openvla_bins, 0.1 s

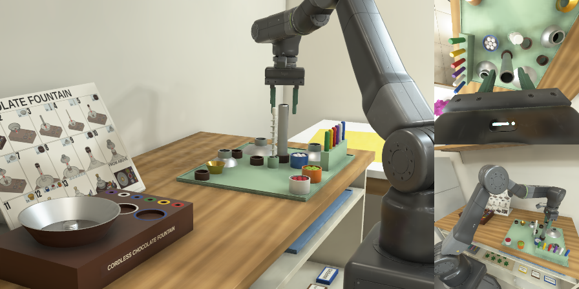R 193 -101 1668, 0 97 23, -99 -3 13, 49. Base. Camera 1296, 0 -97 -23

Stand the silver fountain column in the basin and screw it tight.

128 129 128 128 128 128 114 128 128 128
